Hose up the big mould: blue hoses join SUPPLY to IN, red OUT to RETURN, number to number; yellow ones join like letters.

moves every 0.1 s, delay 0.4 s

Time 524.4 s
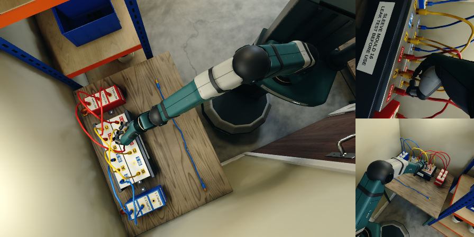C584 R432727263424559528463496407004t517529607i519554609m506543574e544638302

Rt504530480i507475476m500500497
Rm500500497
Ri507474476
R499503502i507474475m500500497
R499504502501500501500t505528479m500500497
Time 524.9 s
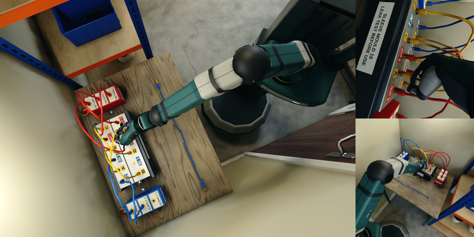C584 R432726263424559528463496407000t518534605i519550607m506544573e544638302

R499506502m500500497
R499509501m500500497
R500514501m500500497
R500519501m500500497
R500524502i507473475m500500497
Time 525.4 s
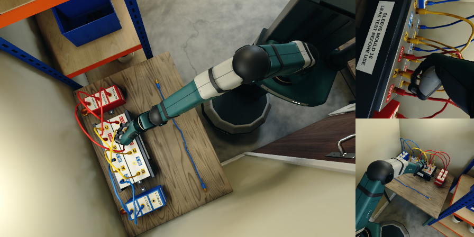C584 R432726263424558528463496407000t517536605i519551607m506545570e544638302

R500527502t505527480m500500497
R500524502m500500497
hold
hold
R501524503
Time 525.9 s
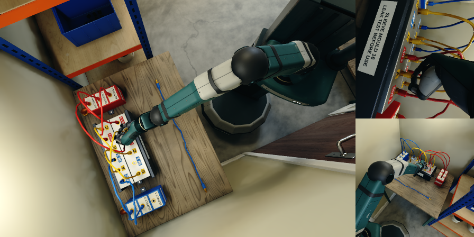C584 R432728263423558527463495407000t517537605i519552607m506545566e543640301

R501522502t505526482i507473477
R501517502t503517491i504483487m500500502
R501510502t501502500i500502498m500499504
R501504502t500492502i498513501m500499510
R501500502t500490503i498515501
R500498502t501489503i498514502
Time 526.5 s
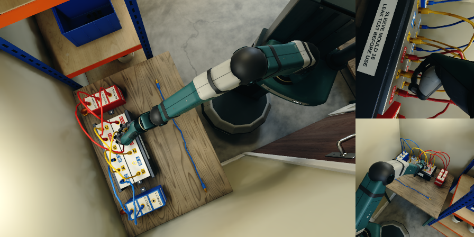C584 R432728263423558527463494407000t517537604i519552607m506545563e543641301

R500495502t501496501i499510501m500500503
R504491500t500500499m500500503
R511486498500499500500
R523479500
R534476504500498500500i500500499
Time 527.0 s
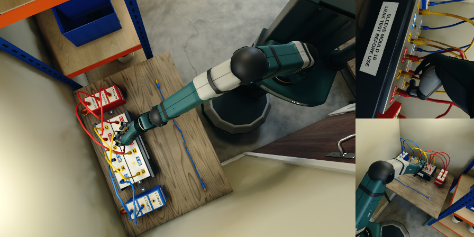C584 R432729263424559528463497407011t517528607i518565608m506544572e544639302

R544478511i500499500m500500499
R550482515499500499500i500498500
R553486511495501497500i500496500
R551491502492502495500
R544498490488503492500
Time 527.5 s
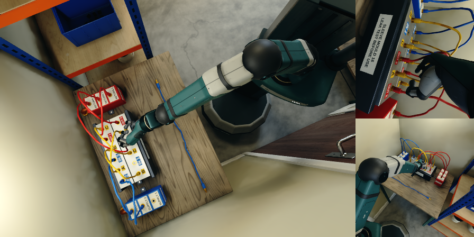C584 R441721263423558527465497406014t517528606i517570608m506543575e551630303

R535503481485504489500
R529506476484505488500i500499500
R526507474484505488500
R526506473485505488500
R526504473485505488500
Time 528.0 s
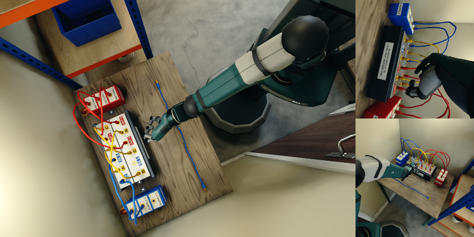C584 R467715266428566521463489408012t517528606i517566608m506543574e568616308

R526503473485505488500
R526502473485505487500
R527501473486505487500
R527500473486505487500
R527500473487506486500
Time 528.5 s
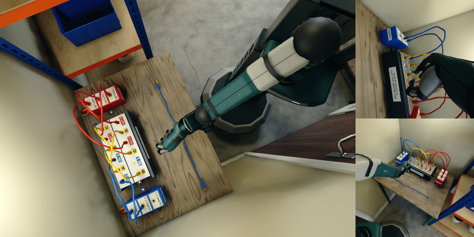C584 R482718252445583506450473417011t517528606i517566608m506543574e572615306

R527501472487506486500
R527503472487506486500
R527508472488506486500
R527513472488506485500
R527518472488506485500
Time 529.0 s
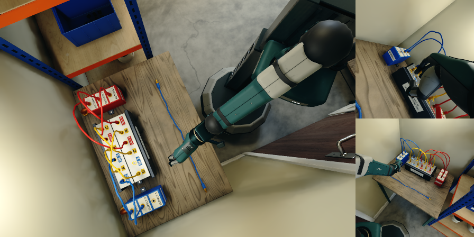C584 R496719238466593488435468431011t517528606i517566608m506543574e577613304

R527522472489507485500
R527527472489507485500
R527534472490506485500
R524539475492506487500
R516539482494504490500
